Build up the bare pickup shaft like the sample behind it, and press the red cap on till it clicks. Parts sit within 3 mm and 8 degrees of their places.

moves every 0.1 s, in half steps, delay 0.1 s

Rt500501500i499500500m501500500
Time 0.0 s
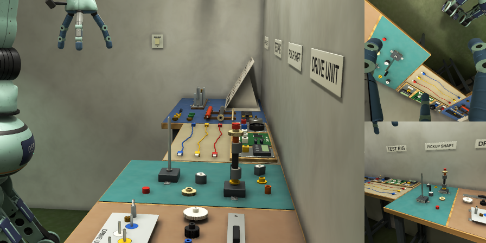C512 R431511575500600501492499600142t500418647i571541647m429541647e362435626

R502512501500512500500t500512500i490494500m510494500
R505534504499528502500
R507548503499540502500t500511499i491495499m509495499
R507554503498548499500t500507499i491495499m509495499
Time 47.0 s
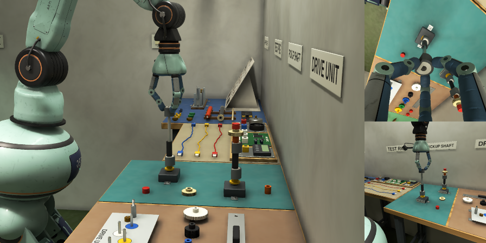C512 R494554558500600500599500489024t500481646i518511646m482511646e428439581

R500516500
R500522500
R500538500
R500554500
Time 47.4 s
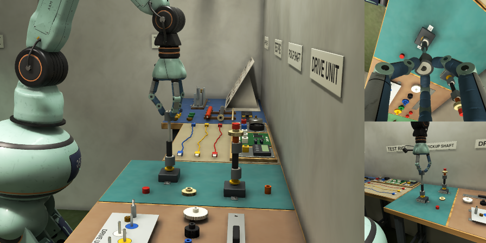C512 R494558558500600500599500489024t500481646i518511646m482511646e431440580

R502562501
R502558501
R500538500
R500518500
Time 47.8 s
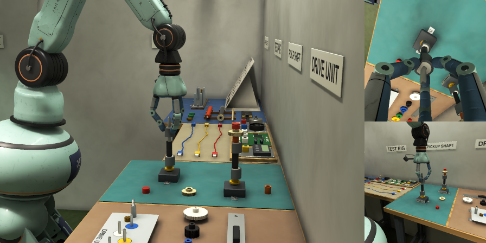C512 R494570558499600500599501489024t500481646i517511646m481511646e438443578

R500506500
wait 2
Rt500505498i495496497m506496497
Rt500501500i499500500m501500500
Rt500498500i502501500m498501500
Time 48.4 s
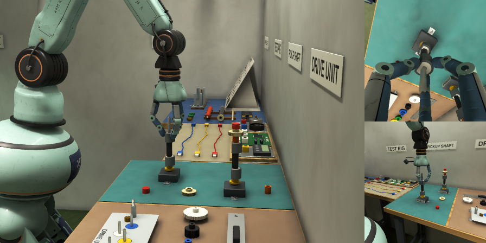C512 R494572558500600500599500489025t500481646i518511646m481511646e439444577

Rt500496500i503502500m496502500
Rt500493500i505503500m495503500
Rt500493500
Rt500496500i503501500m499501500
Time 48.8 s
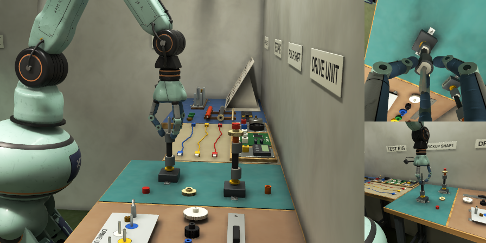C512 R494572558500600500599500489033t500477646i521513646m478513646e439444577

hold
R500488500
R500468500
R500442500t500501500i499499500m501499500
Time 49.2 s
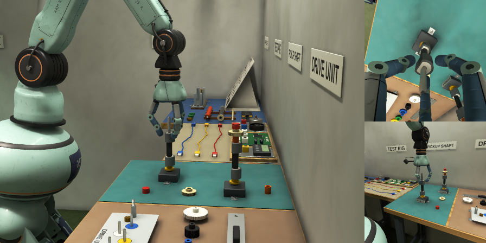C512 R494571558500600500599500489038t500473647i523514646m476514646e438444578

R502414501t500505498i495497498m505497498
R522418505500502500500t500501500i499500500m501499500
R558452511500504500500t500504499i496497499m505497499
R588496515500508500500t500501501i499500501m501499501
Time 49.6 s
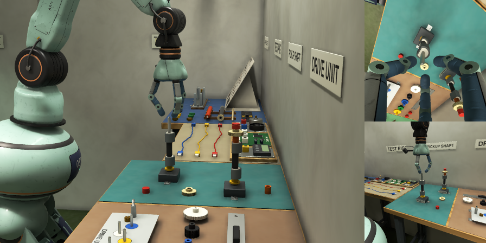C512 R497554559500600500599500488033t500475646i521512645m479512646e432441580

R600528517500510500500t500502500i498499500m503499500
R601544518500512500500t500500501i500500501m499500501
R599548518500514500500t500503499i497498499m504498499
R598548513500514497500t500499500i501501500m499500500
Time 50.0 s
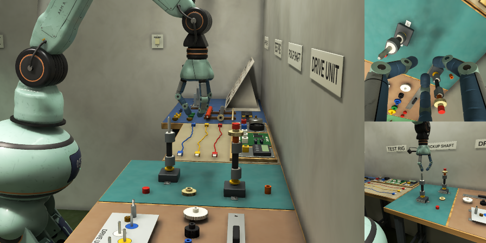C512 R516559562499600500598501481029t500477646i519511646m481511646e445448579

R599550505500512497500t500500501i501500501
R589552482501512498500t500499501m498501501
R577554452501514498500
R566552428500514497500
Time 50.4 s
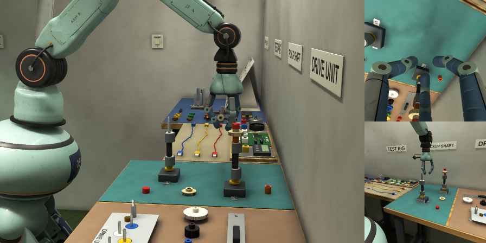C512 R538571561499600500596501471030t500477647i520511647m480511646e466466575

R555550416500514497500
R551548412500514497500
R552548411498512499500
R549552414498512499500
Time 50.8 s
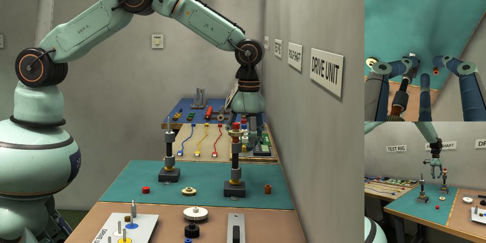C512 R551581544499600500592501461030t500477647i520511647m480511647e476484565

R546560418500512497500
R535558441500508497500
R518550468
R506532489
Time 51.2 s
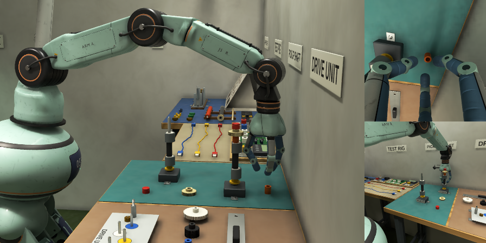C512 R559592530499600501589501455030t500477647i520511647m480511647e481501558

R501514498
R501504498
hold
hold
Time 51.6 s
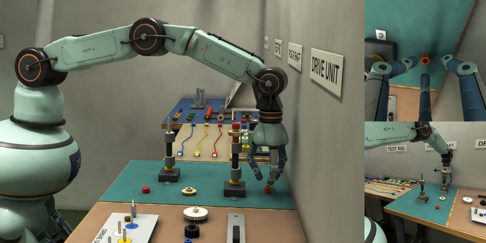C512 R560596529500600500589500455030t500477647i520511647m480511647e482505557

R499520502
R499538502t500505500i495497500m505498500
R499536502
R500518500t500505500i495497500m505497500
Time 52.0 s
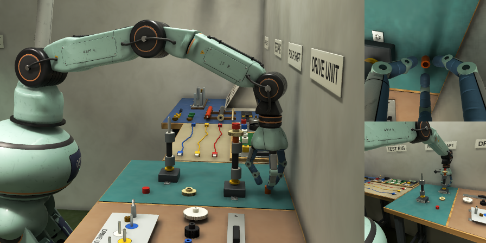C512 R559600529500600500589500455028t500478647i520511647m481511647e483507557

R500506500t500505500i495497500m505497500
Rt500505500i495497500m505497500
Rt500505500i495497500m505497500
Rt500501499i498499499m502499499
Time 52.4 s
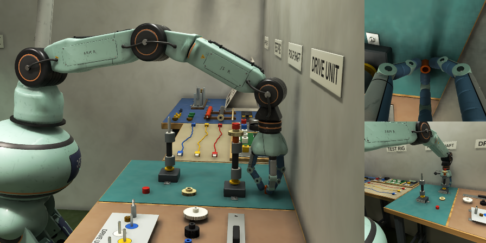C512 R560603529500600500589500455014t500485647i513507647m487508647e483508557

Rt500505497i493496496m507496496
Rt500509495i488493493m512493493
Rt500511494i485492491m514492491
R500490503t500511495
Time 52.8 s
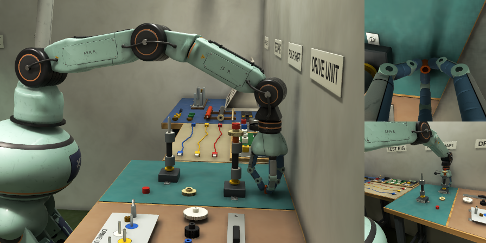C512 R559603529500600500589500455012t500486646i512507647m488507647e483508557

R498476509m513492492
R492460535
R486450565
R481450587500498500500
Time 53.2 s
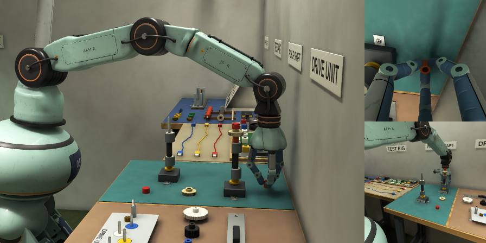C512 R559598532500600500589500455011t500486646i512506647m488507646e482502559

R476452594
R462450585500496503500
R445446574
R430444551500496500500
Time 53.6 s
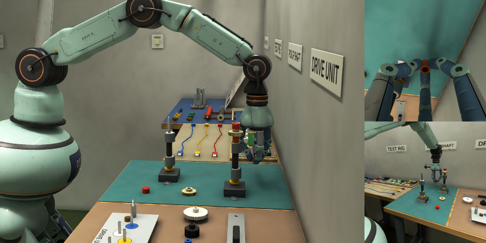C512 R551585553500600500590500457011t500486646i512506647m488507646e475479571

R416442530
R409440514502498501500
R408442503502498501500
R406442498500496503500
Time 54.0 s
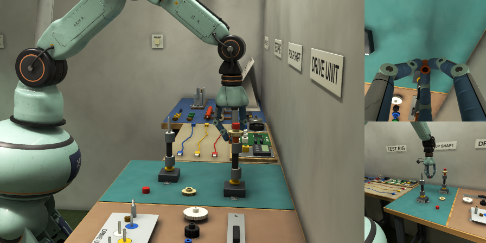C512 R536574559501600499591499458011t500486646i512506646m488507646e464463575

R406444498
R404442497500498503500
R406442496502498501500
R407442497500496503500
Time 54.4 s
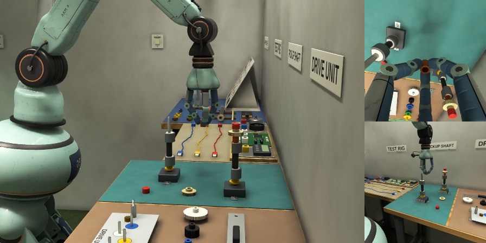C512 R512560559501600500592499461011t500486646i512506646m488507646e441445578

R410446497
R427458498500498503500
R448472497
R476486498
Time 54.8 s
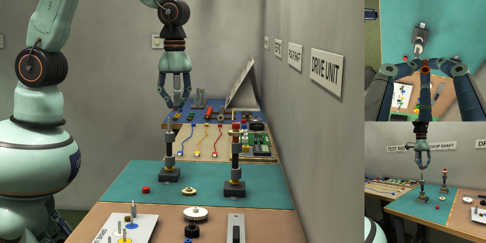C512 R495550558501600500593499462011t500486646i512506646m488507646e425438582

R493496499
hold
hold
R501522498
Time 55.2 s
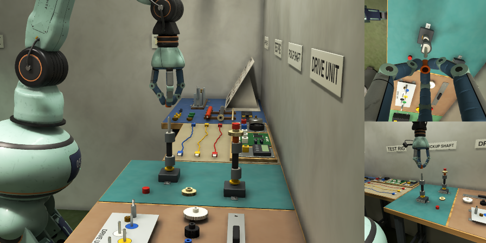C512 R493549558500600500593500462011t500486646i512506646m488507646e424438582

R501540498
R503536500
R500522500
R500514500
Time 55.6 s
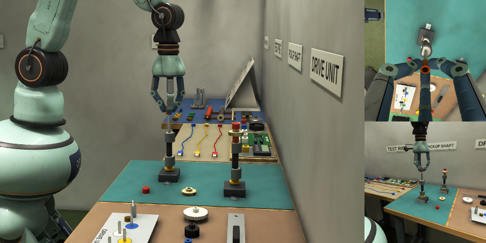C512 R493555558500600500593500462011t500486646i512506646m488507646e428439581

R500512500
R500516500
R500522500
R500540500
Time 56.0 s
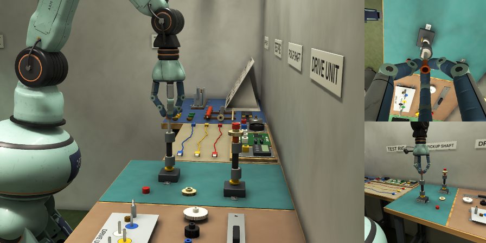C512 R493558558500600500593500462011t500486646i512506646m488507646e430440580

R500552500
R500538500
R500518500
hold
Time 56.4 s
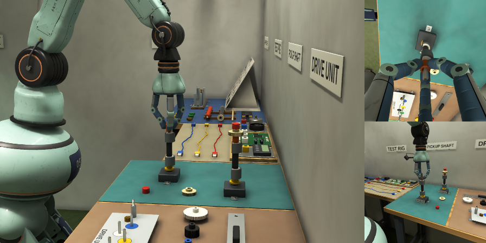C512 R493567558500600500593500462011t500486646i512506646m488507646e435442579

hold
hold
Rt500508496i490494494m509494495
Rt500503499i496498499m503498499
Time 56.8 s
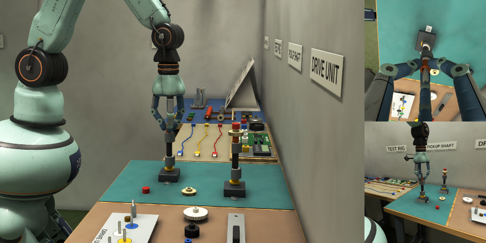C512 R493568558500600500593500462011t500486646i512506646m488507646e436442578

Rt500499500i501501500m499501500
Rt500497500i503502500m498502500
Rt500496500i503502500m497502500
hold
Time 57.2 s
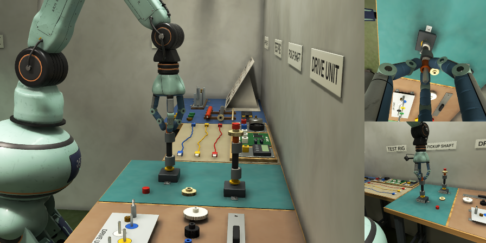C512 R493568558500600500593500462017t500483646i514508647m486509647e436442579

Ri502501500m498501500
Rt500499500
R500498500i501501500m499500500
R500482500
R501462498t500494500i505503500m495503500
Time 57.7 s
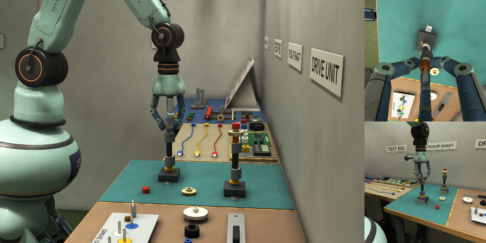C512 R493567558500600500593500462021t500481647i516509647m484509647e436442579

R505438491t500487500i511507500m488507500
R510428478
R521464452
R533514431
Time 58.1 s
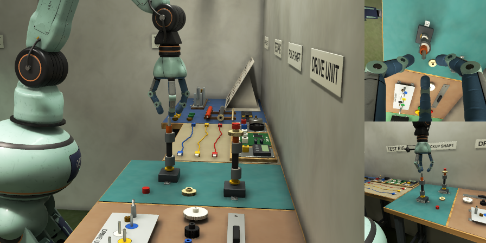C512 R495554553500600500593500462046t500469647i526515647m473516647e430440579

R537550422
R535564428
R530572434
R527578442
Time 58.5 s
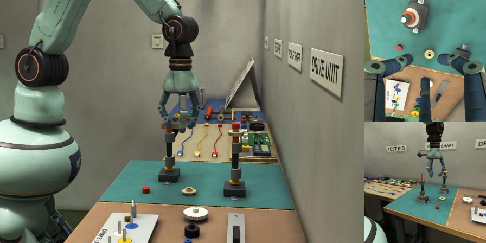C512 R503567537499600500593501462048t500468647i527516647m472516647e444449569

R523586452
R519592461
R512594476
R506590487
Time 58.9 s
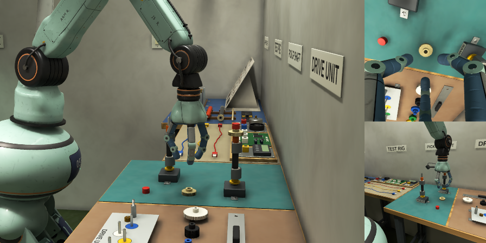C512 R507587528499600500593501462048t500468647i527516647m472516647e457461560

R504568495
R501544498
R499520502
R499506502
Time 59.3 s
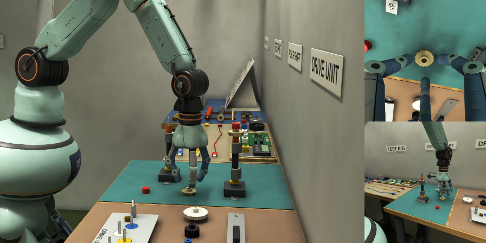C512 R508597528500600500593500462048t500468647i527516647m472516647e461466557

hold
hold
R498520499
R496538499t500505500i495497500m504497500
R497532500
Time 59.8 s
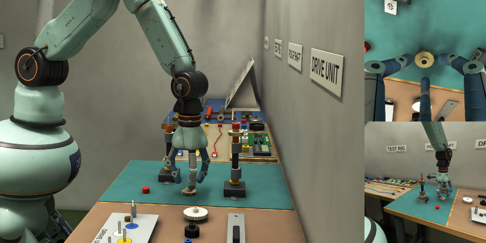C512 R507599528500600500593500462048t500468647i527516647m472516647e462467557

R500516500t500505500i495497500m504497500
R500506500t500505500i495497500m505498500
Rt500505500i495497500m505498500
Rt500505500i495497500m505498500
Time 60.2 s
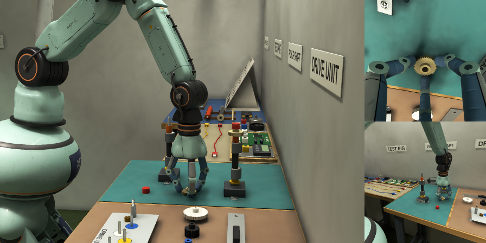C512 R507604528500600500593500462037t500474647i522513647m477513647e464470555

Rt500501500i498498499m501499500
Rt500504498i493496497m505497498
Rt500506497i491494495m507495496
Ri492495496
R500492500
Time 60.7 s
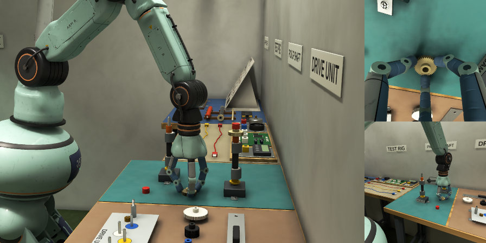C512 R507604528500600500593500462033t500476647i521513647m479512647e464470555

R500480500
R499452504m507497498
R495426509
R491412518
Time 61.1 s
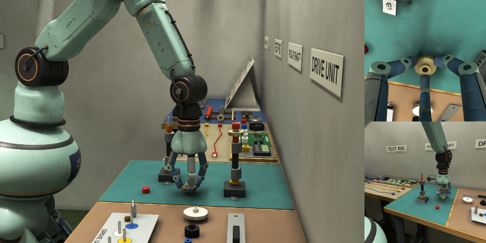C512 R507596528500600500593500462032t500476647i521513646m479512646e459464558

R487408528
R484410539
R478414546
R476416552
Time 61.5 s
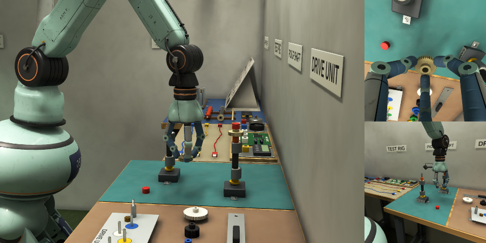C512 R504579534500600499593500462032t500476646i521513646m479512647e451454565

R476420555
R476420555
R476420555
R474420554
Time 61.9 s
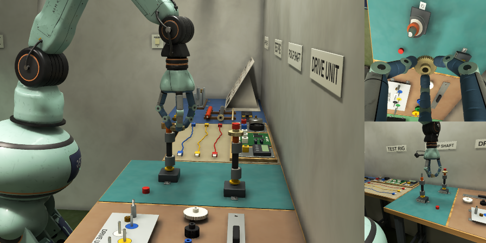C512 R499561545500600499593499462032t500476646i521513646m479512647e437444575

R476424552
R482442542
R489464527
R494482513i494495498m507496497
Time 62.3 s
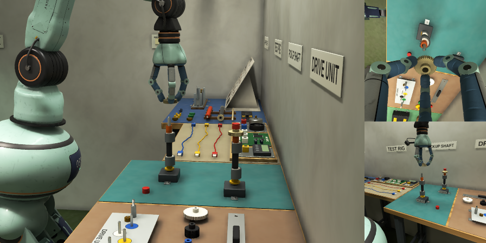C512 R494545556500600499593499462032t500476646i521513646m479512647e424438582

hold
hold
hold
R500530500
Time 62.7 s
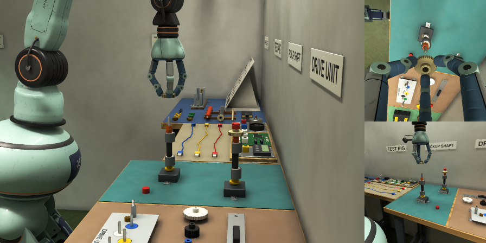C512 R493543558500600500593500462032t500476646i521512647m479512646e422437583

R500556500
R502556501
R500540500
R500526500
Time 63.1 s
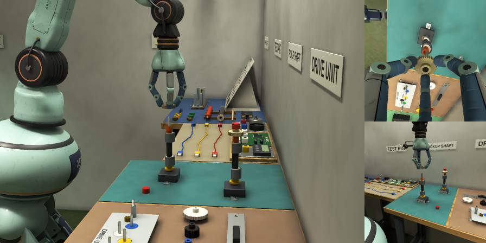C512 R493552558499600500593500462032t500476646i521512647m479512646e426438582

R500518500
R500512500
R500510500
R500510500
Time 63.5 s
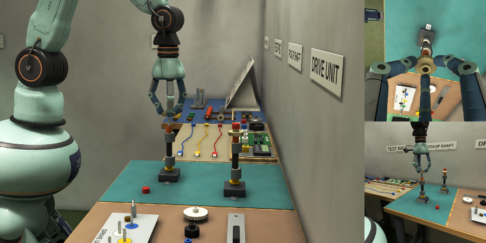C512 R493557558500600500593500462032t500476646i521512647m479512646e429439581

R500512500
R500516500
R500520500
R500524500
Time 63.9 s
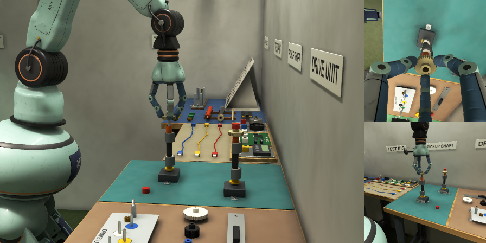C512 R493559558500600500593500462032t500476646i521512647m479512646e430440580

R500522500
R500514500
hold
hold
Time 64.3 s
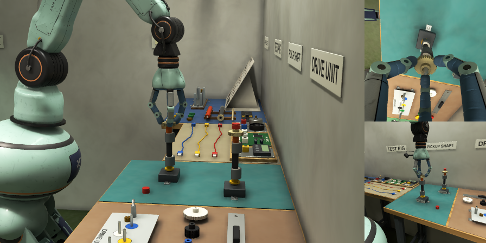C512 R493563558500600500593500462032t500476646i521512647m479512646e433441579

hold
Rt500503499i496497499m503498499
Rt500501500i499500500m501500500
Rt500498500i502501500m498501500
Rt500496500i504502500m496502500
Rt500494500i505503500m495503500
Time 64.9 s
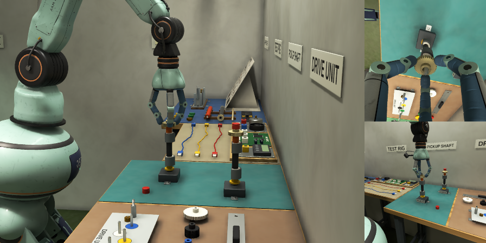C512 R493563558500600500593500462037t500474647i523514647m477513647e433441579

Rm496502500
Ri502501499m498501500
Ri500500499
R500490500
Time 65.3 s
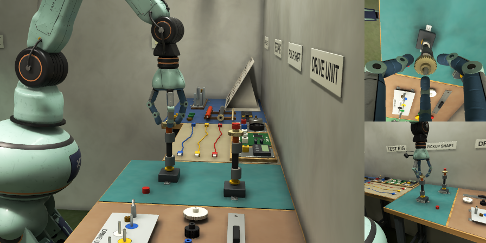C512 R493563558500600500593500462045t500469647i526515647m474515647e433441579

R500470497
R505456475
R512454440
R511480416t500506500i496498500m504497500
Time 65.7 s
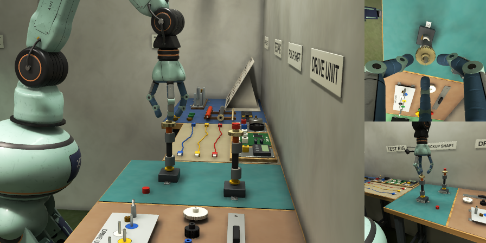C512 R494557554500600500593500462045t500469647i526515646m474515647e430440580

R498526413
R482564426t500506500i496498500m504497500
R468584451t500502499m502499499
R458596469t500505498i494496498m506497498
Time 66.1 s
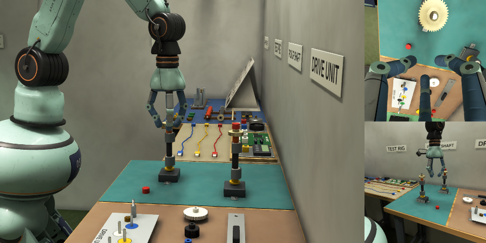C512 R491566536500600500593500462034t500476647i522513646m478512647e437444571

R456600478t500501500i499499500m501500500
R457600480t500499501
R458598482t500498501
R467584486
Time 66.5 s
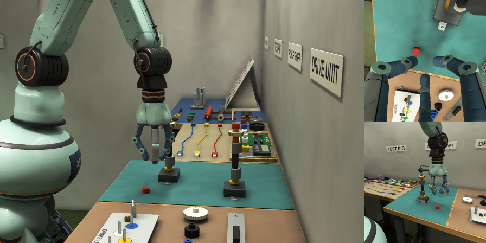C512 R482588532500600500593500462032t500476647i521512646m479512646e446452561

R479562494
R491534498
R496514499
hold
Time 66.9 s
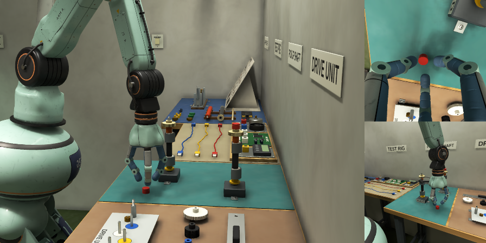C512 R479597531500600500593500462032t500476647i521512646m479512646e450456557

hold
hold
R498518499
R495536496t500505500i496498500m504498500
R495532496
